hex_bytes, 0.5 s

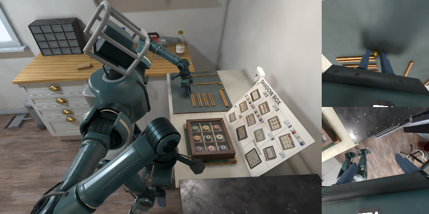R -13 525 263, 0 100 1, -17 1 -99, 110. L 151 803 1038, 20 98 -7, 32 0 95, 30. Base. Camera 834, -3 67 74, 100 5 0

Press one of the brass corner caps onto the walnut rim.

80080080080080080000081080283C800800800FFF800800800
